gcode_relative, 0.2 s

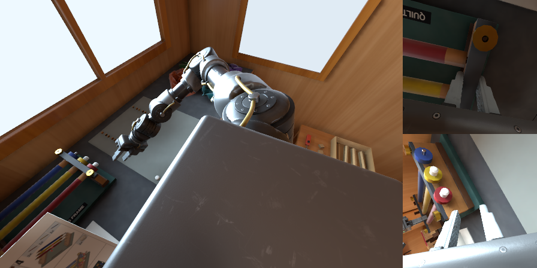R 540 -210 107, 49 58 -65, -30 -58 -75, 34. L 668 234 103, -1 1 -100, 5 100 1, 22. Base. Head -64 53. Camera 83 -67 706, 26 -55 -80, -90 -44 0

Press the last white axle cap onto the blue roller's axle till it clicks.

T1 G91 G1 X-20.9 Y-4.1 Z-4.0 A-5.1 B-4.3 C5.0 S33.9
T2 G91 G1 X0.0 Y0.0 Z0.0 A0.0 B0.0 C0.0 S0.1
